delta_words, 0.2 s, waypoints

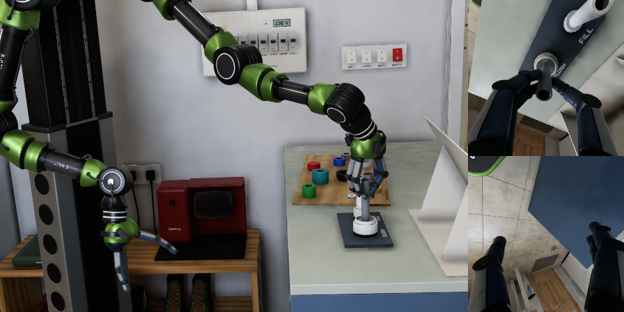R -251 666 1458, 55 83 -4, 78 -50 38, 126, tips 0 -75 146, 12 74 147, -12 74 147. L 300 496 1470, -4 100 0, 93 4 37, 10, tips 0 15 145, 12 -13 147, -12 -10 146. Base. Camera 1500, -1 26 97, 100 5 0

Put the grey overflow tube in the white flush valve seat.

R right 0 tipaway 0t500500500i500500500m500500500 L right 0 open 7t500504501i500496500m500496500 B500500500
